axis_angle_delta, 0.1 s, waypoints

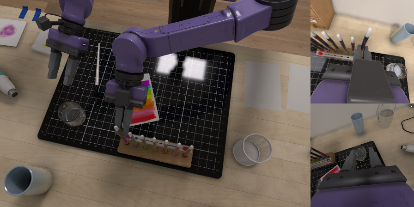R 579 -291 933, 84 -12 -53, -14 -99 0, 39. L 679 -81 925, 80 2 -60, 3 -100 0, 8. Base. Camera 791 46 1499, -33 -10 -94, -24 97 -2

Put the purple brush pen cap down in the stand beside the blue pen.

right position: 0.0 0.0 0.0
left position: 0.0 0.0 -1.0; rotation: 0.32 0.53 -0.79 0.6; gripper: 0.0
base: 0.0 0.0 0.0
